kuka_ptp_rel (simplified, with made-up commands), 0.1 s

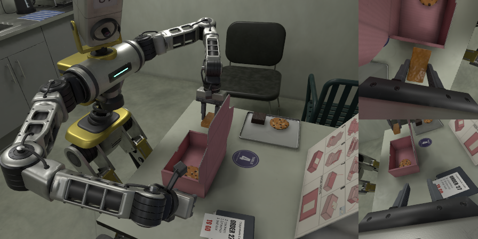R joints 91 56 -100 73 -38 76 -89, 496 -241 930, -7 74 -67, 100 10 0, 45. L joints 100 60 -110 123 -88 69 -25, 364 196 867, 1 -17 -99, -100 -6 0, 43. Torso joints 356. Base. Camera 762 -648 1521, -44 69 -58, 86 51 -6

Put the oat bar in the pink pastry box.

L: PTP_REL {A1 -0.59, A2 -4.51, A3 0.80, A4 -0.66, A5 -0.11, A6 -0.74, A7 4.67}
L: GRIP(40.4)
